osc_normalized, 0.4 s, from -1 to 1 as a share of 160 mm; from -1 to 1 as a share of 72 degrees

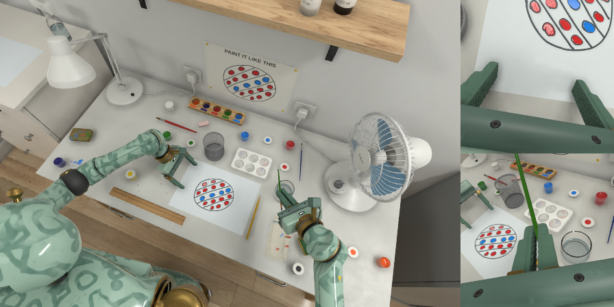R 468 -429 956, 72 52 -46, 59 -81 0, 5. L 535 -87 766, -11 -54 -84, -98 20 0, 96. Base. Camera 192 -323 1700, 45 9 -89, 22 -98 1

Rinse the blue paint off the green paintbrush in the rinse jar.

[0.075, -0.017, -0.002, 0.000, 0.000, 0.000, 0.99, -0.005, -0.001, 0.066, 0.004, -0.003, 0.003, -0.75, 0.000, 0.000, 0.000]
